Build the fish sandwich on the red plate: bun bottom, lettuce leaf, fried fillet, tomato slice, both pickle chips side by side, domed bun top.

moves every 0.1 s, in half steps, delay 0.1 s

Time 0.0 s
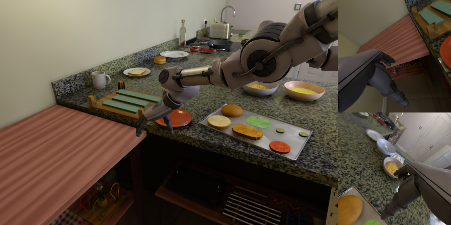C528 R602582503499600502543498590096t515488623i526606624m505606625r484606622l460602603e660547435 L488613428499600501599501486096t515512623i526395624m505394625r484394622l460398603e551525360

hold
Rt500499500i500502499
Rt500492497i501510495m500506497r500503499l500501500
Rt500483491i502520488m500516491r499509495l499506496
Rt500478486i503525482m500522484r498518488l497514490
Rt500483488m500519484r498518486l495520482
Rt500491492i501510489m500512489r498516486
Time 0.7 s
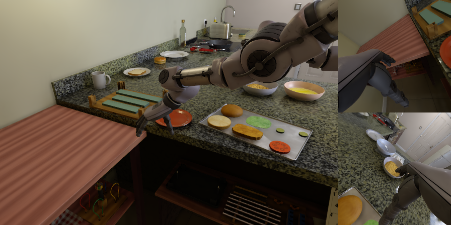C528 R602582503499600502543498590096t515468612i528626612m505625613r482620613l458611597e660547435 L488613428499600501599501486096t515512623i526395624m505394625r484394622l460398603e551525360

Ri501504495r499510491
Rl499504495
Ri500498501m500500501r500501500l500502498
R500502494503498503500t500502501i499494505m500496504r501495504l501495505 L487496494499498501500
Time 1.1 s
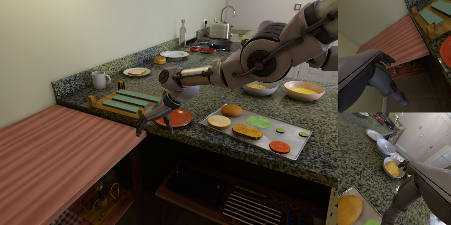C528 R602582503499600502543498590096t515462607i529632605m505633605r481633602l456622586e660547435 L488613428499600501599501486096t515512623i526395624m505394625r484394622l460398603e551525360

R502504486509492505500t500506504i499491508m500492507r501492507l502491509 L467488486499498504500
R502508474515486511500t500508508i499489509m500490508r501490509l502490510 L448478477499496507500
R505512464519482515500t500511509i499489509m500489509r501490509l502491508 L439474472499496510500
R505516456522478515500t500512507i499489508m500489508r501489508l501496504 L435472471499494510500
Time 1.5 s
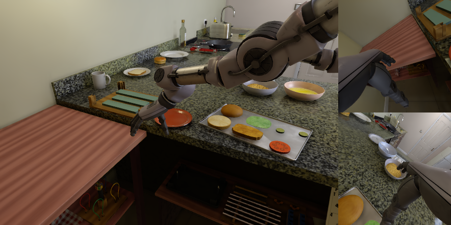C528 R602583500493599510537493593096t515469613i528621614m505624614r482623611l458613595e667548427 L481610424495600500599505488096t515512623i526395624m505394625r484394622l460398603e548524359

R506520452522474515500t500511505i499494503m500489507r501494504l501495503 L432470468498494509500
R502520450520472513500i499494503m500495503r501494504 L435468468498494509500
R505520450520470510500t500500501i500498501m500500499 L436468469499494510500
R505522450520468508500t500502501i499492504m500498501 L438466468499494510500
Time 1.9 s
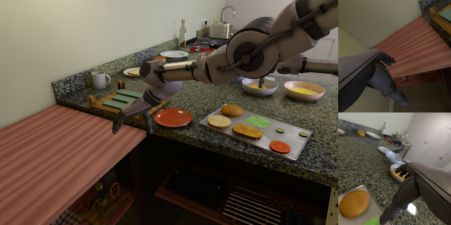C528 R603586490481596523519481596096t515482620i527612620m505613621r483614618l459607600e679546411 L466604418489599499599511492096t515512623i526395624m505394625r484394622l460398603e541521356

R504522457517468505500t500496497i500500501m500498501 L436464466499494510500
R504520460514466502500t500498498i500501500m500498502 L439464466498494509500
R502518462513464498500 L439462466498494509500
R501516466511464497500t500502501 L446464470498494509500
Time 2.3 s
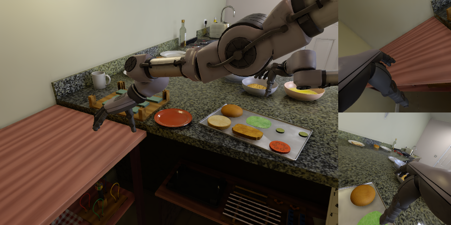C528 R603590481473592529496469595096t515479618i526611622m505612622r483612619l459606600e688541403 L453596410482598497598518496096t515512623i526395624m505394625r484394622l460398603e536518353

R503514470510464495500t500503502 L456472474499496507500
R503512473510464492500t500513504i500493502m500496501 L472482483500498506500
R503512476510464492500t500502501i500500499m500499500
R502512477507464493500i500502499m500501499
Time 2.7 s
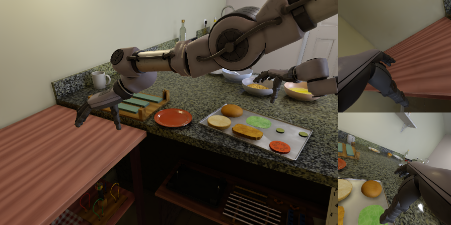C528 R603593474470591528470463588096t515487621i526607623m505610623r483612619l459606600e695536404 L445591406478597496598522499096t515512623i526395624m505394625r484394622l460398603e533517352

R500510479507464493500m500502500 L500500500
R500510479507464493500m500501500
R500510479507462490500
R502510480504462490500
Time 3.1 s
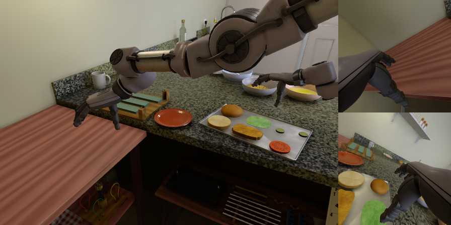C528 R603596470469592525446461575096t515483621i527611621m505612623r483612619l459606600e701531410 L444591406478597496597522499096t515512623i526395624m505394625r484394622l460398603e533517352

R501510482504464490500
R502510480504464490500
R500508479504464490500
R501508482504464490500
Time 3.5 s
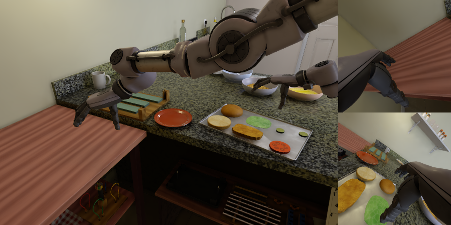C528 R604598465470593520425464556096t515483620i527611621m505612622r483612619l459606600e704527418 L445591406478597496597522499096t515512623i526395624m505394625r484394622l460398603e533517351

R501508482504464490500
R500508479502464489500e508484545
R500508479501464490500e502482545
R499510480502464489500e499484545
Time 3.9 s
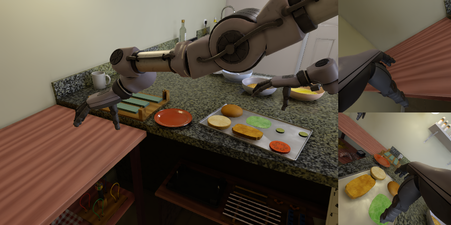C528 R604600460473595515411469533096t515483620i527611621m505612622r483612619l459606600e705523426 L445591406478597496597522499096t515512623i526395624m505394625r484394622l460398603e533517352

R498510479501464490500
R497510476499464489500
R499508475498464487500 L500500500
R499508475499464486500
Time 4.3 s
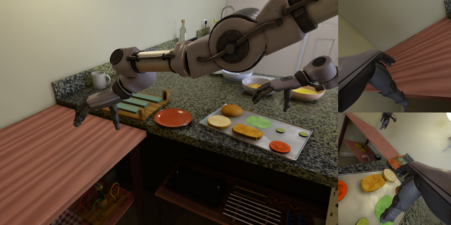C528 R604602455478597509403477508096t515483621i527611621m505612622r483612619l459606600e704521434 L445591405478597496597522499096t515512623i526395624m505394625r484394622l460398603e533517352

R499510472498466487500
R499510469497464486500
R499510469498466485500
R499510469498466485500
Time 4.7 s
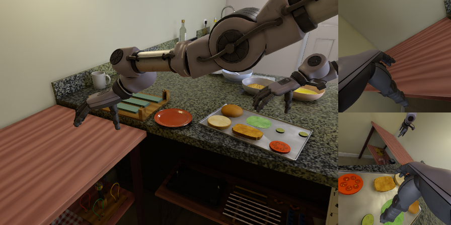C528 R604604449486599503402487483096t515483620i527611621m505612622r483612619l459606600e701522438 L445591406478597496597522499096t515512623i526395624m505394625r484394622l460398603e533517352

R497508465496468483500
R499506469497472486500
R497504476497478489500
R501502484498486493500
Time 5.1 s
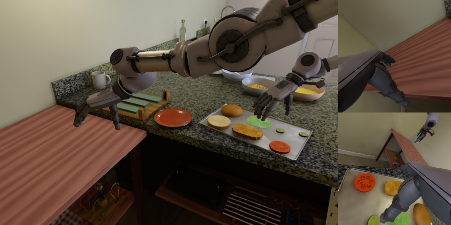C528 R604606442496600500407497462096t515483621i527611621m505612622r483612619l459606600e697526438 L445591406478597496597522499096t515512623i526395624m505394625r484394622l460398603e533517352

hold
hold
R500500500
hold
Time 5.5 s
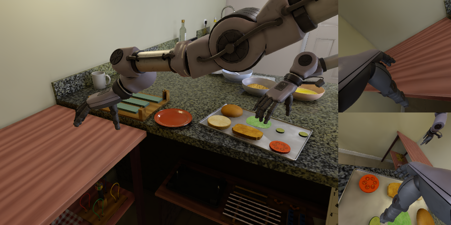C528 R604606441498600500409498459096t515483621i527611621m505612622r483612619l459606600e696527438 L445591406478597496597522499096t515512623i526395624m505394625r484394622l460398603e533517352

B502501498
B509504493
B519509485
B528513477
B536516470
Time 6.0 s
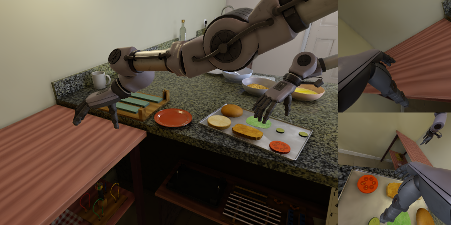C528 R601606442498600500408498461096t515483620i527611621m505612622r483612619l459606600e692527436 L441591411478597497597522496096t515512623i526395624m505394625r484394622l460398603e526517356

B545519464
B551522459
B557525454
B561526450
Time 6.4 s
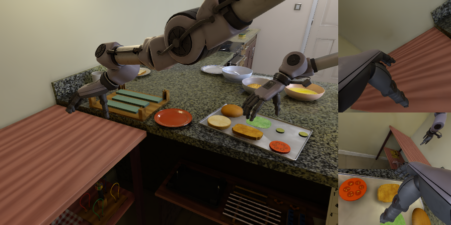C528 R590606446498600500404498472096t515483621i527611621m505612622r483612619l459606600e679527430 L427591433477597499596522485096t515512623i526395624m505394625r484394622l460398603e504517369

B565527448
B565527448
B565527448
B564527448
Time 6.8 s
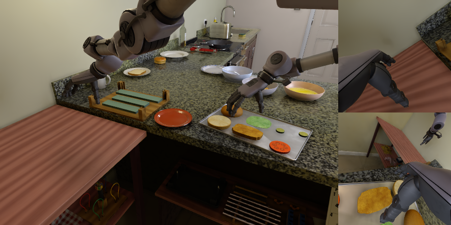C528 R576606453498600500401498486096t515483620i527611621m505612622r483612619l459606600e661527424 L413591465477597502593522471096t515512623i526395624m505394625r484394622l460398603e479517391

B561525451
B556523455
B550521460
B542519465
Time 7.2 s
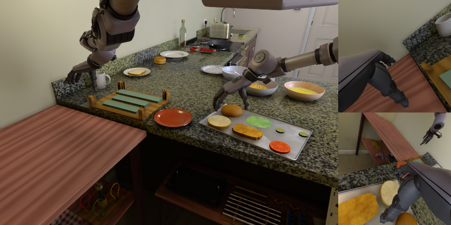C528 R563606463498600500400498500096t515483621i527611621m505612622r483612619l459606600e644527422 L403590498478597506588522458096t515512623i526395624m505394625r484394622l460398603e459517414

B535516471
B526511479
B518508485
B508504493
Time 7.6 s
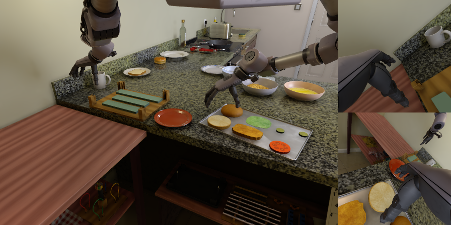C528 R557606469498600500400498508096t515483620i527611621m505612622r483612619l459606600e636527421 L400591516479597507584522451096t515512623i526395624m505394625r484394622l460398603e451517426

R501500499499500499500
hold
hold
hold
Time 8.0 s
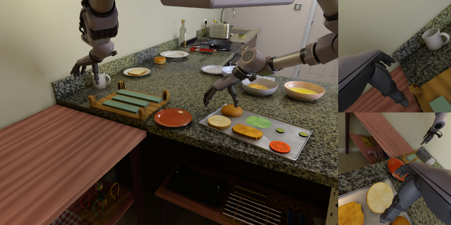C528 R557606469499600500400499509096t515483621i527611621m505612622r483612619l459606600e635527421 L400591517479597508584522451096t515512623i526395624m505394625r484394622l460398603e451517426

hold
R500514500500500503500
R500530500
R499544499500500506500
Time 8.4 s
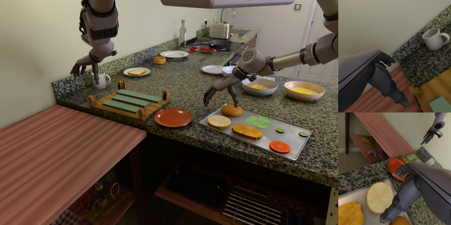C528 R557608469498600500400498509096t515483621i527611621m505612622r483612619l459606600e633529420 L400591517479597508584522451096t515512623i526395624m505394625r484394622l460398603e451517426

R499550501502500507500
R500554500502500507500
R500554500500500506500
R500550500
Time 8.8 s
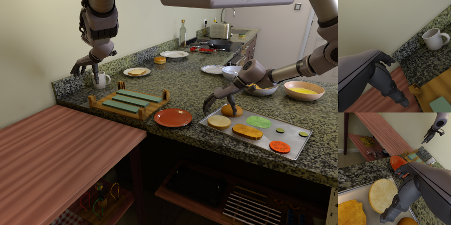C528 R556619469493600500401493509096t515483621i527611621m505612622r483612619l459606600e626536415 L400591517479597508584522451096t515512623i526395624m505394625r484394622l460398603e451517426

R500544500501500501500
R499534499
R500524500
R500512500
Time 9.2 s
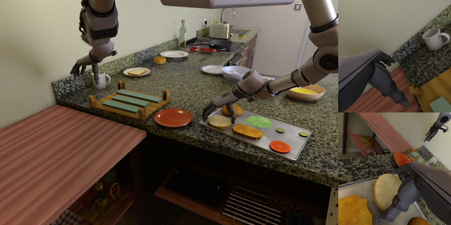C528 R556627469492600501401492509096t515483620i527611621m505612622r483612619l459606600e621539414 L400591517479597508584522451096t515512623i526395624m505394625r484394622l460398603e451517426

hold
R501506499t499501500
hold
hold
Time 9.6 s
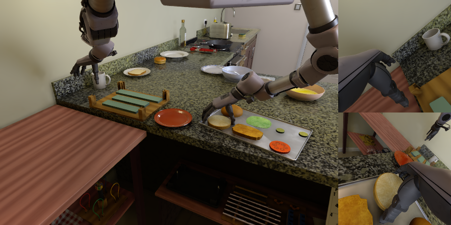C528 R556628469493600501401493509096t516481620i527611621m505612622r483612619l459606600e620539415 L400591517479597508584522451096t515512623i526395624m505394625r484394622l460398603e451517426

R503500500t499502500
R506496500
R515496498500500500500
R524498497
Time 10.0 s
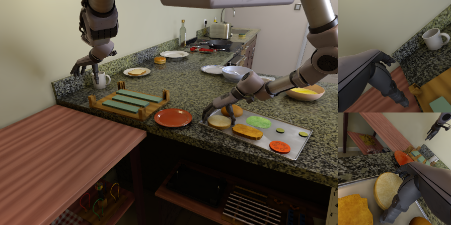C528 R557627469493600501401493509096t515483620i527611621m505612622r483612619l459606600e622539415 L400591517479597508584522451096t515512623i526395624m505394625r484394622l460398603e451517426

R518502498500500494500t500499500
R507504498498500490500
R500502500500500492500
R500500500
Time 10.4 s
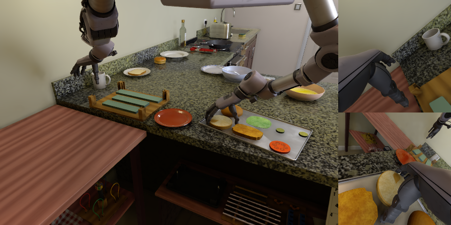C528 R560628469498600500400498509096t515482620i527611621m505612622r483612619l459606600e623538415 L400591517479597508584522451096t515512623i526395624m505394625r484394622l460398603e451517426

hold
Rt500501501i500499501m500498501r500497501l500499501
Rt500505503i499495503m500495503r501493503l501496503
Rt500508504i499492504m500492503r501491502l501494504
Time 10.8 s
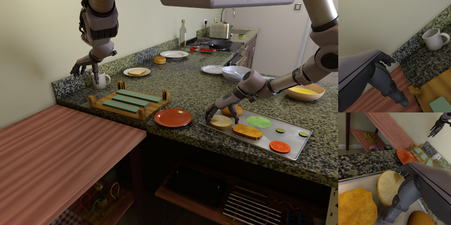C528 R560628469499600500400499509096t515483620i527611622m505610623r483610620l459606600e623538415 L400591517479597508584522451096t515512623i526395624m505394625r484394622l460398603e451517426

Rt500510503i499490503m500490501r501490501l502493505
Rt500505502i499494502m500494501r501494500l501494504
Rm500496501r500496500
Ri500496500m500495500l500500501
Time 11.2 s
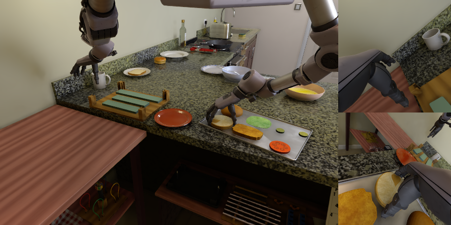C528 R560627469498600500400498509096t515490624i526602625m505603625r484600621l461598605e623538415 L400591517479597508584522451096t515512623i526395624m505394625r484394622l460398603e451517426

Rt500503500m500495500l500499500
Rt500503501i500499500m500499500r500499500l500499501
Rt500511502i500497501m500498501r500496500l501497502
Rt500518503i499492502m500495501
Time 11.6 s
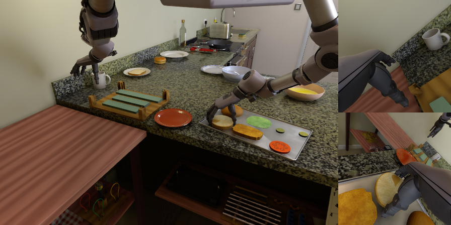C528 R560627469498600500400498509094t515492624i525600625m505601625r485598621l462596606e623537415 L400591517479597508584522451096t515512623i526395624m505394625r484394622l460398603e451517426

Rt501521502i499490502m500494501
hold
Rt501515501
Rt501511501i500497500r500499500l500499500
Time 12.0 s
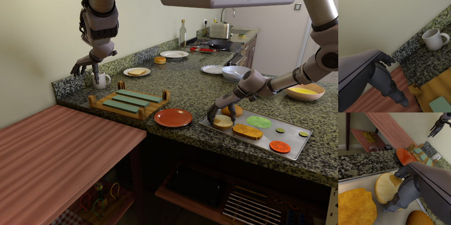C528 R560627469499600500400499509077t515502626i525592627m505597626r485595621l462593608e623537415 L400591517479597508584522451096t515512623i526395624m505394625r484394622l460398603e451517426

Rt501507500i500499499
Rt501504500i500501499m500499500r500499500l500501500
Rt500502500r500498500l499502499
Rt500500499i500501500
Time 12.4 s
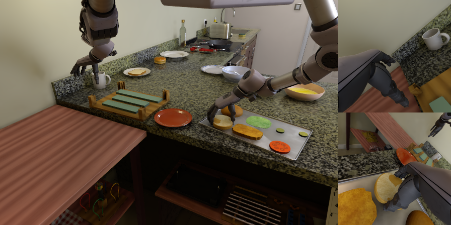C528 R560627469500600500400499509077t515503625i525593626m505597625r485594621l463590609e623537415 L400591517479597508584522451096t515512623i526395624m505394625r484394622l460398603e451517426

Rt500499500i500501500r500498500l500501500
Rt500499500
R501502499r500498500
R501498499
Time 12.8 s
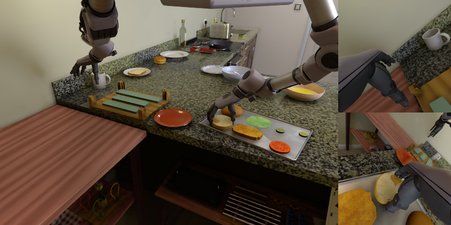C528 R560627469499600500400499509080t515501625i525595626m505596625r485592621l463590609e623537415 L400591517479597508584522451096t515512623i526395624m505394625r484394622l460398603e451517426

R501492499t500499500
R500486500
R500480500
R499476501
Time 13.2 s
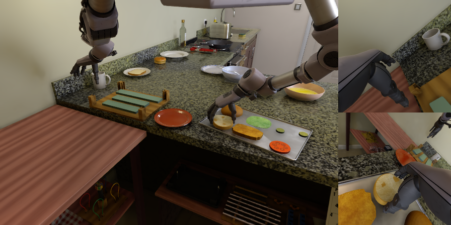C528 R560624468499600500400499509082t515499625i525595626m505596626r485591621l463591609e625536416 L400591517479597508584522451096t515512623i526395624m505394625r484394622l460398603e451517426

R499474501
R500470500
R501472499
R501474501
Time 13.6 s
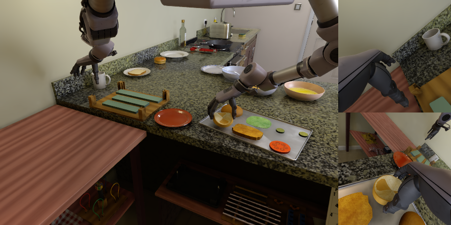C528 R560618469499600500400499509082t515499625i525595626m505596626r485591621l463591609e629533417 L400591517479597508584522451096t515512623i526395624m505394625r484394622l460398603e451517426

R499484501
hold
hold
hold
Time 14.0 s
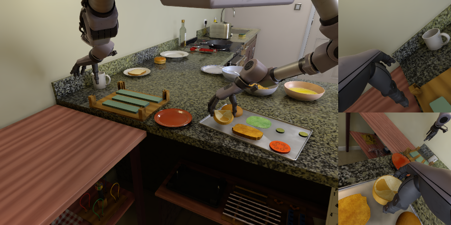C528 R560616469499600500400499509082t515499625i525595626m505596626r485591621l463591609e631531417 L400591517479597508584522451096t515512623i526395624m505394625r484394622l460398603e451517426

hold
hold
R486498503
R469496507
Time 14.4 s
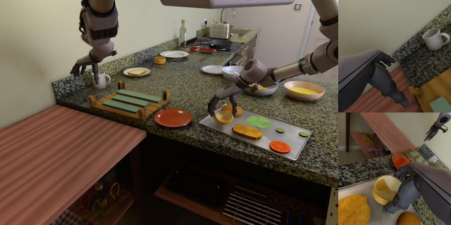C528 R559616469499600500400499509082t514499625i525595626m505596626r485591621l463591609e630532417 L400591517479597508584522451096t515512623i526395624m505394625r484394622l460398603e451517426

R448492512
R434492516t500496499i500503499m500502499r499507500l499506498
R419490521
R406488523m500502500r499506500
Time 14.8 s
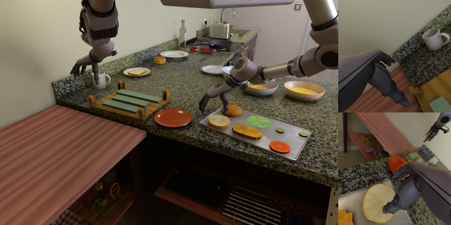C528 R546615472499600500400499509086t514497624i525597625m505598625r485596621l462594607e621539419 L400591517479597508584522451096t515512623i526395624m505394625r484394622l460398603e451517426

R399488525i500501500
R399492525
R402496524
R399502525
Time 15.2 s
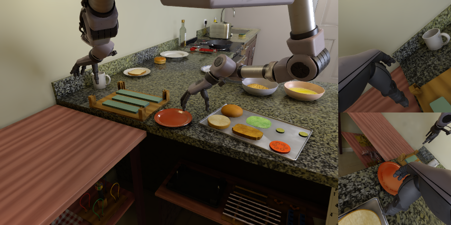C528 R525613477499600500400499509088t514495624i525598625m505599625r485598621l462595607e602549421 L400591517479597508584522451096t515512623i526395624m505394625r484394622l460398603e451517426

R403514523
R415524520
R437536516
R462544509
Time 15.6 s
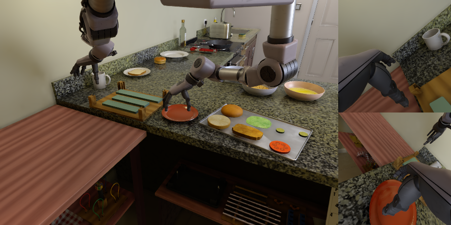C528 R507618482499600500400499509088t514495624i525598625m505599625r485598621l462595607e583553425 L400591517478597508584522451096t515512623i526395624m505394625r484394622l460398603e451517426

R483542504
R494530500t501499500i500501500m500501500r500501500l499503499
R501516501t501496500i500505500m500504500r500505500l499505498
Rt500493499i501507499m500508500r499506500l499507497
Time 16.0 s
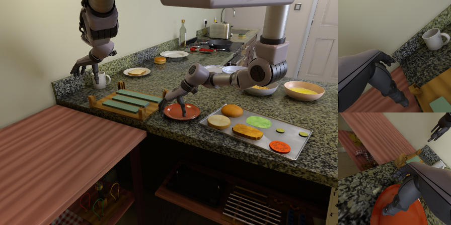C528 R505625482499600500400499509092t515494624i525600625m505600625r484600621l461598606e579554426 L400591517479597508584522451096t515512623i526395624m505394625r484394622l460398603e451517426

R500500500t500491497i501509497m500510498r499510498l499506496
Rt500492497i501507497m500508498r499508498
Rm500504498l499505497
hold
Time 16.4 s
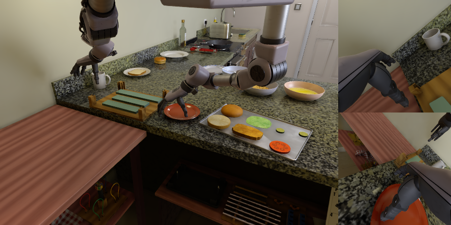C528 R505625482499600500400499509096t515484621i526610622m505610623r483610620l460605601e579554426 L400591517479597508584522451096t515512623i526395624m505394625r484394622l460398603e451517426

hold
R513486498500498500500t500499499i500501499m500501499r500501499l500501499
R529476494
R562480486500496500500
R587488479500494500500
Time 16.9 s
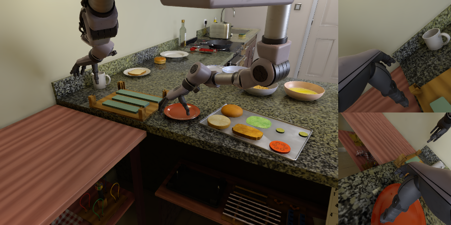C528 R509622481499600501400499508096t515483620i527611621m505611622r483611619l459607600e586553424 L400591517479597508584522451096t515512623i526395624m505394625r484394622l460398603e451517426

R604494475500492500500
R605494477499492501500
R609494475499492499500
R608496474499492499500
